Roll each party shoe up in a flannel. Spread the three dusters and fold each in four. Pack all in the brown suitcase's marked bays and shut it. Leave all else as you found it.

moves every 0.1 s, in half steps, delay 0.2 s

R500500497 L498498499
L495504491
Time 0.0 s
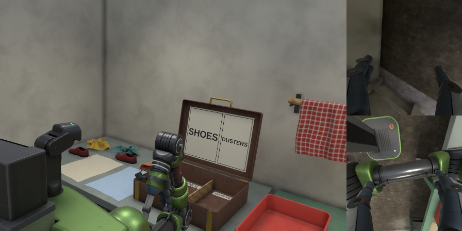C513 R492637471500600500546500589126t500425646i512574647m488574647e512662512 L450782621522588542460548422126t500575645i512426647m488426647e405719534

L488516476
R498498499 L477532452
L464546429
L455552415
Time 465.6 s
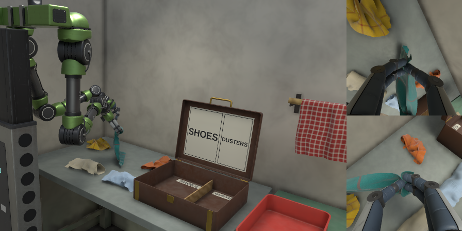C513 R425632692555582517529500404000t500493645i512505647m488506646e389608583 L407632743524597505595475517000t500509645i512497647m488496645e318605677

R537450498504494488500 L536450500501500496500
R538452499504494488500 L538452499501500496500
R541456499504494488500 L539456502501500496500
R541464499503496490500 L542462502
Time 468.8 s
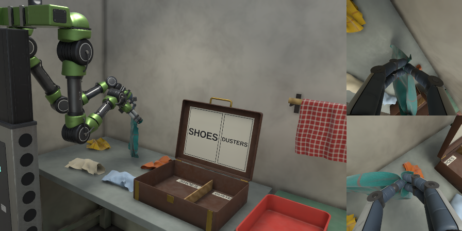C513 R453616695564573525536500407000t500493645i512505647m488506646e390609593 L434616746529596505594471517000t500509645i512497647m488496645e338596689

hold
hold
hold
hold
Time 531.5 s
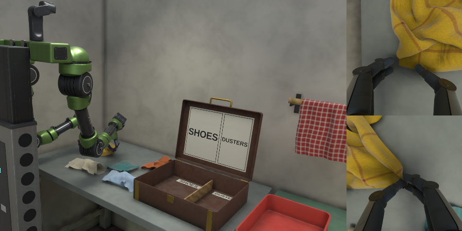C513 R409676724509597523598495481000t500494647i512506648m488507647e399639627 L359682737482589541575540447044t500531645i512470647m488470647e302645659

L483502479
L484504478
L484504478
L486502479
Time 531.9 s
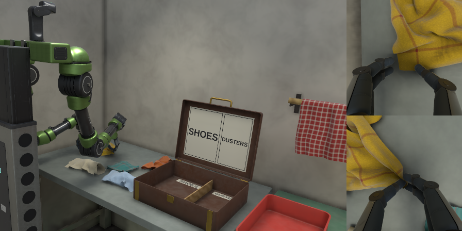C513 R409676724509597523598495481000t500494647i512506648m488507647e399639627 L357682734481590540575540446044t500531646i512470647m488470647e299645657

L483502479
L483504479
L483504479
L486504482
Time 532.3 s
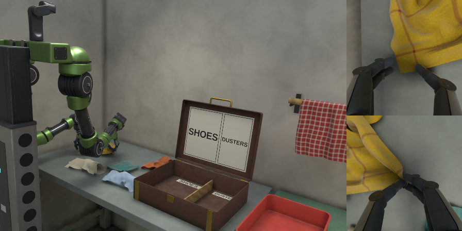C513 R409676724509597523598495481000t500494647i512506648m488507647e399639627 L354682730481590540575540446044t500531646i512470647m488470647e297645654

L490504487
hold
hold
hold
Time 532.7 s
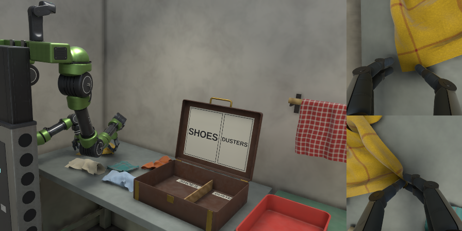C513 R409676724509597523598495481000t500494647i512506648m488507647e399639627 L352682728482590540575540446044t500532646i512470647m488470647e294644651

L498494499498498499500t500496500i500505500m500505500
L497492498497496498500t500495500
L500490500491490493500i500505500m500505500
L502494501484482488500t500494500i500504500m500504500
L504498505479476484500t500496499i500502500
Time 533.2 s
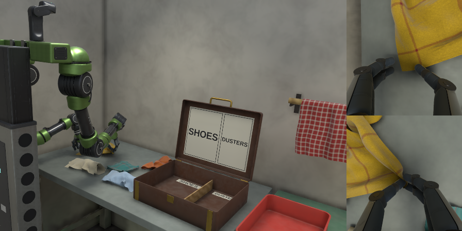C513 R409676724509597523598496481000t500494647i512506648m488507647e399639627 L352681728482590539576538447040t500530646i512473647m488473647e294644651

L504500505477474480500t500492498i500505499m500505499
L504502505477476480500t500497499i500502500m500502500
L505502504477476480500t500494499i500505499m500504499
L504502505479474481500t500501501i500499500m500499500
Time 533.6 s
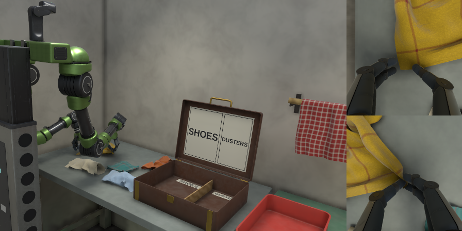C513 R409676724509597523598495481000t500494647i512506648m488507647e399639627 L353681728486595527584526453031t500525645i512477646m488477647e297645653

L504504505477474480500
L505506504477474480500
L505510504479476481500
L503514502485484486500
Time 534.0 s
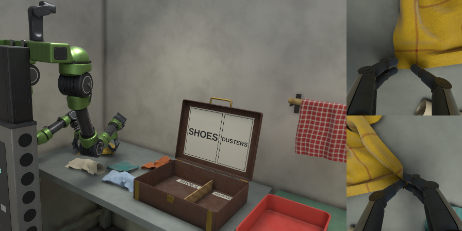C513 R409676724509597523598495481000t500494647i512506648m488507647e399639627 L354682729494599513593510464027t500523645i512479646m488478646e299645655

L500516500492492494500
hold
hold
hold
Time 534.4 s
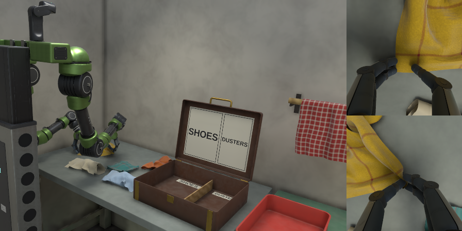C513 R409676724509597523598495481000t500494647i512506648m488507647e399639627 L355684729502600502597498474029t500524646i512478646m488478646e300645656

hold
L504496498
L510494497
L514496498
L514500498
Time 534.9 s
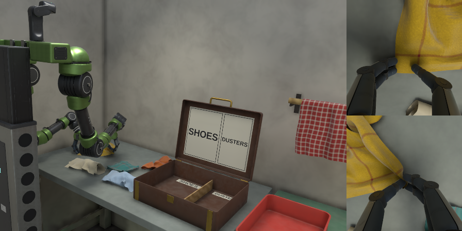C513 R409676724509597523598495481000t500494647i512506648m488507647e399639627 L355685729502600502597498475029t500524646i512478646m488478646e300645656

L510502497
hold
hold
hold
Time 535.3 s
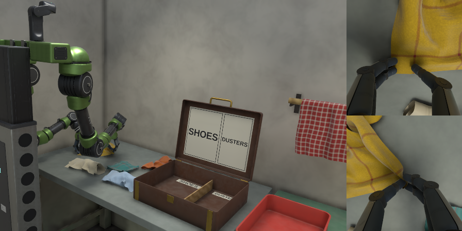C513 R409676724509597523598495481000t500494647i512506648m488507647e399639627 L357685729502600502597499474029t500524646i512478646m488478646e300645657

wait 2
L501502498
L501504498
L498506499
L498508499m500499501
Li500499501
hold
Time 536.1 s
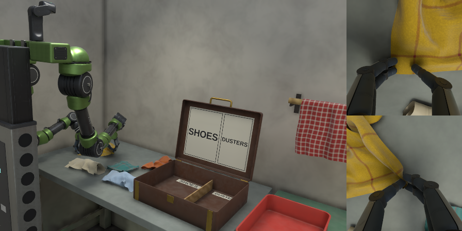C513 R409676724509597523598495481000t500494647i512506648m488507647e399639627 L357685729502600502597499475029t500524646i512478646m488478646e300645657

L500504497
Lm500498502
Li500498501
hold
L498506499
hold
Lm500497502
hold
Lt500498500i500501500m500500501
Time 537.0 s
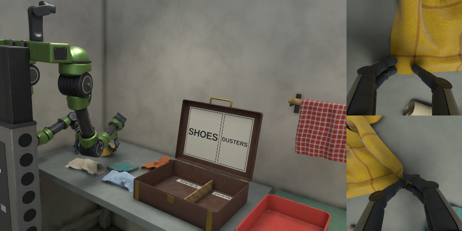C513 R409676724509597523598495481000t500494647i512506648m488507647e399639627 L357685729502600502597499475029t500524646i512477647m488478647e300645657

L501506498t500495500i500505500m500504500
L502506497m500505500
L505504496t500495500i500505500
L505504496t500495500i500505500m500504500
L506504495t500495500i500505500m500504501
L506504495t500495500i500505500
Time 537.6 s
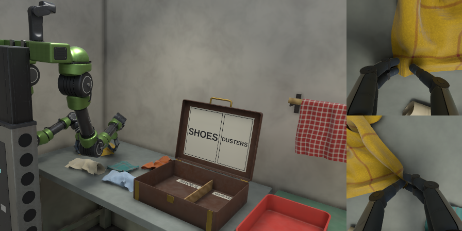C513 R409676724509597523598495481000t500494647i512506648m488507647e399639627 L358685729502600502597499475019t500519646i512482646m488483646e300645657

L506504495t500495500i500504500m500503501
L505504496t500495500i500504500m500504501
L505504496t500495500i500504501m500504501
L505504496t500495500i500504501m500504501
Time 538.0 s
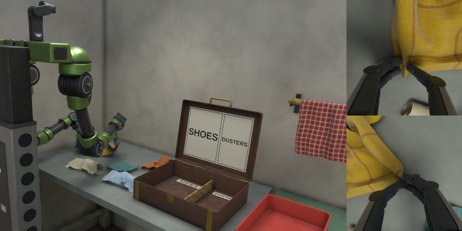C513 R409676724509597523598495481000t500494647i512506648m488507647e399639627 L359685729502600502597499475009t500513646i512488646m488487646e300645657

L505504496t500495500i500505500m500504501
L505506496t500494500i500505500m500504501
L505506496t500494499i500506499m500505500
Lt500498499i500506499m500501500
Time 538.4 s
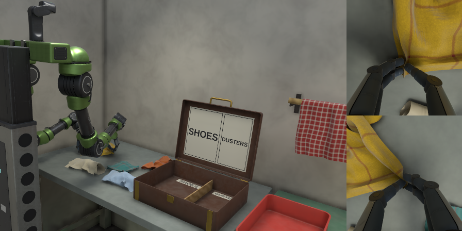C513 R409676724509597523598495481000t500494647i512506648m488507647e399639627 L360685729502600502597499475000t500508646i512492647m488492647e300645658

Li500505499
L500506497t500492497i500505498m500505498
L500504497t500487494i500508496m500508496
Lt500483492i500511494m500512495
Li500511495
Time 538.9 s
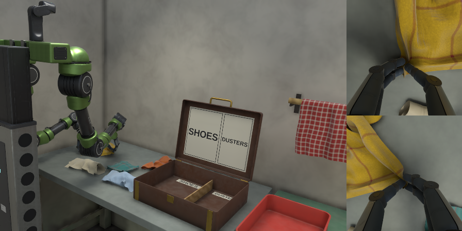C513 R409676724509597523598495481000t500494647i512506648m488507647e399639627 L360685728502600502597499475000t500508646i512494647m488492647e300645658

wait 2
R500496497
R500488497e502490501 L500494497e498490499
R498474499e502474501 L500478497e498474499
R500456500e500458503 L498458499e500458500
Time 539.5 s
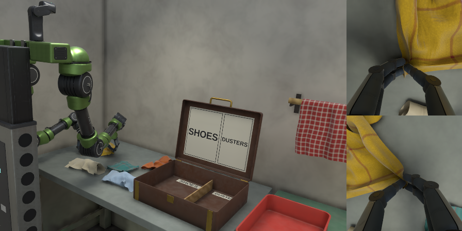C513 R409676724509597523598495481000t500494647i512506648m488507647e399639627 L360685728502600502597498475000t500507646i512494647m488493646e300645658

R498440499e500448503 L498440499e502450501
R500436497e502446504 L498436499e502448501
R500440497e500446503 L500440497e502448501
R501446498e502448501 L500446497e500448500
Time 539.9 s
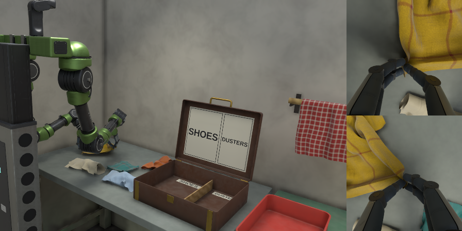C513 R409668724509597523598495481000t500494647i512506648m488507647e399633627 L360678728502600502597498475000t500506646i512494647m488493646e300639658

R501448498e502448501 L500446497e500448500
R500448497e502448501 L501446498e500448500
R500448497e500448500 L500448500e500448500
R500448497e500448500 L498450499e500448500
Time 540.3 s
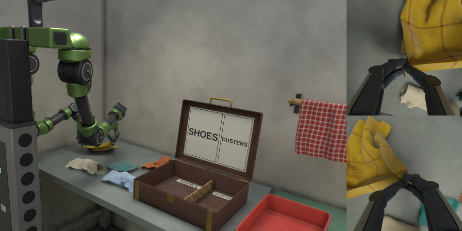C513 R409659724509597523598495481000t500494647i512506648m488507647e399624627 L360668728502600502597498475000t500506646i512494647m488493646e300630658

R498452499e500448500 L498452499e500448500
R498462499e500450500 L500462497e498450499
R498476499e500466500 L500476497e498466499
R500490497 L500490497
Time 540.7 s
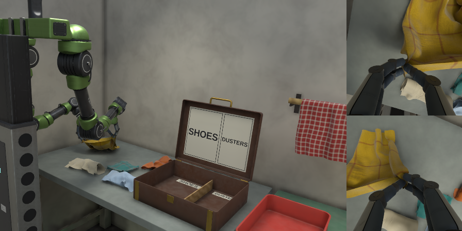C513 R409650724509597523598495481000t500494647i512506648m488507647e399615627 L360659728502600502597498475000t500506646i512494647m488493646e300621658

hold
hold
hold
hold
hold
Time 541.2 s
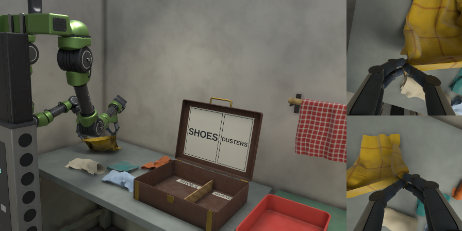C513 R409648724509597523598495481000t500494647i512506648m488507647e399611627 L360658728502600502597499475000t500506646i512494647m488493646e300617657

R496492492501502498500 L498490496503502500500
R494484485503506500500 L498482496505504496500
R490474474504510501500 L495468494508506496500
R487468467506512499500 L493460492511510496500
R485464463506512499500 L493452489511512496500
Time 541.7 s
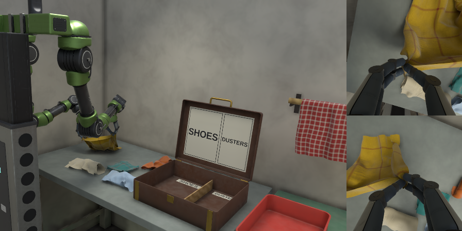C513 R409647723510597523598495479000t500494647i512506648m488507647e399611625 L360656728503600504596498473000t500506646i512494647m488493646e300617657

R484462462506514499500 L495452491512512494500
R485462463506514499500 L493450492512512494500
R485464463506514499500 L493452492512512494500
R487462462506514499500 L493452492512512494500
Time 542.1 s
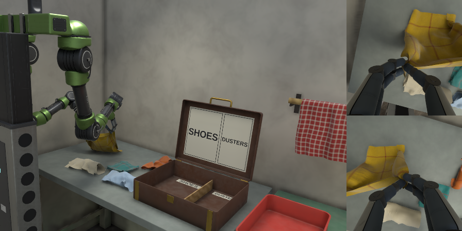C513 R406641717512596526596496471000t500494647i512506648m488507647e397613619 L359648727507599510594497467000t500506646i512494647m488493646e299617655

R485462461506514499500 L493452492512512497500
R484462462506514499500 L493452492512512497500
R484462462506514499500 L493450492512512497500
R485464463506514499500 L492452491512512494500
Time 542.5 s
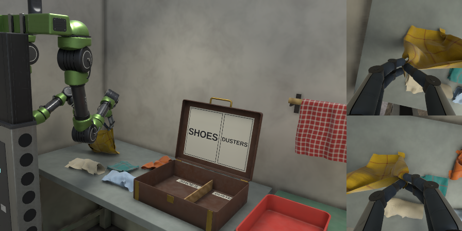C513 R404634711515595528593497463000t500494647i512506648m488507647e395615612 L358640726510598517591497460000t500506646i512494647m488493646e298617653

R485462463507514498500 L492452491512512494500
R485462463507514498500 L493452489512512494500
R484462462506514499500 L495452491512512494500
R484464462506514499500 L493452492512512494500
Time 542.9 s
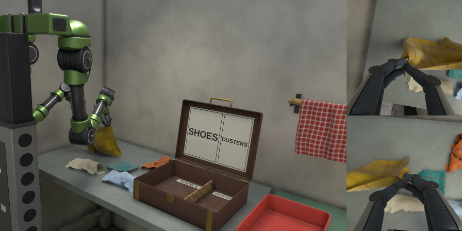C513 R401628705518594530589497455000t500494647i512506648m488507647e393616606 L357632725515596523588498453000t500506646i512494647m488493646e297617652

R484464462506514499500 L493452492511512496500
R485462463506514499500 L493452492511512496500
R485462463506514499500 L493454492511512496500
R487468467506512499500 L493460492511510496500
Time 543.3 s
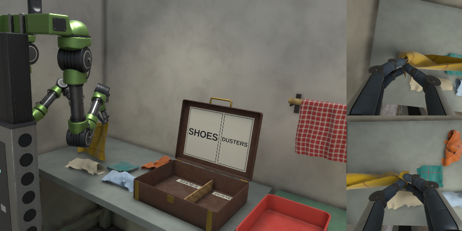C513 R399622699521592532585499448000t500494647i512506648m488507647e392617601 L356623724520594529584499447000t500506646i512494647m488493646e297617652

R490476474504510498500 L495468494508506496500
R495486484 L496480495504504498500
hold
R500498497
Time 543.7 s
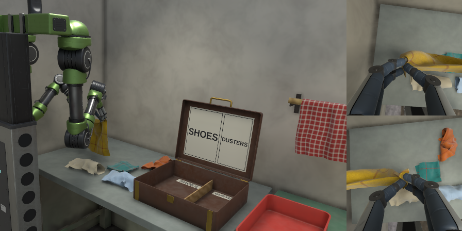C513 R397617694524591533581500442000t500494647i512506648m488507647e391617597 L355617723524591533581500442000t500506646i512494647m488493646e298617652

hold
hold
hold
hold
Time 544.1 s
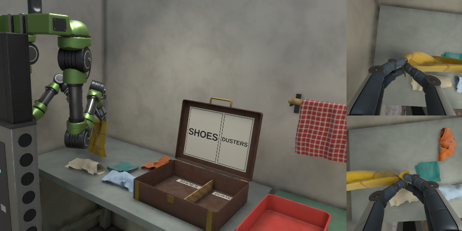C513 R397616694524591533581500441000t500494647i512506648m488507647e391617596 L355616723524591533581500441000t500506646i512494647m488493646e298617653

hold
R498500499
hold
hold
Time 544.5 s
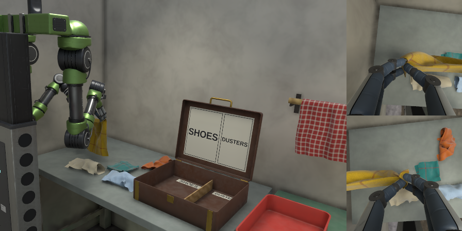C513 R397616694524591533581500442000t500494647i512506648m488507647e391617596 L355616723524591533581500441000t500506646i512494647m488493646e298617653

R497498498
hold
hold
hold
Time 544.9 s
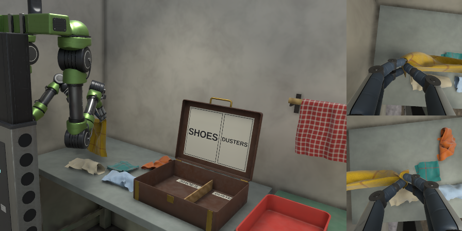C513 R397616694524591533581500442000t500494647i512506648m488507647e391617596 L355616723524591533581500441000t500506646i512494647m488493646e298617653

hold
hold
hold
hold
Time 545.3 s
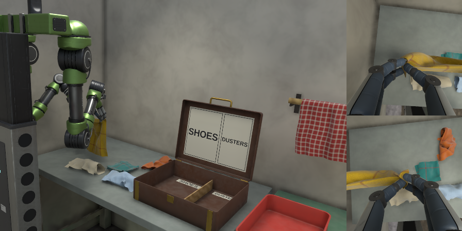C513 R396616694524591533581500442000t500494647i512506648m488507647e391617596 L355616723524591533581500441000t500506646i512494647m488493646e298617653

hold
hold
hold
hold
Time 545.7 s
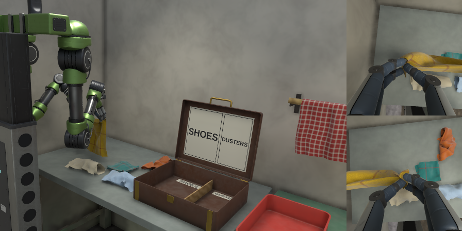C513 R396616694524591533581500442000t500494647i512506648m488507647e391617596 L355616723524591533581500441000t500506646i512494647m488493646e298617653

hold
hold
hold
hold
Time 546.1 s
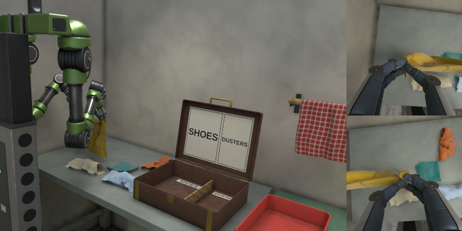C513 R396616694524591533581500442000t500494647i512506648m488507647e391617596 L355616723524591533581500441000t500506646i512494647m488493646e298617653

hold
hold
hold
hold
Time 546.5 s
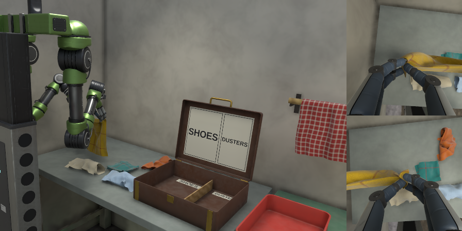C513 R396616694524591533581500442000t500494647i512506648m488507647e391617596 L355616723524591533581500441000t500506646i512494647m488493646e298617653

hold
hold
hold
R506508505500500503500 L505508506
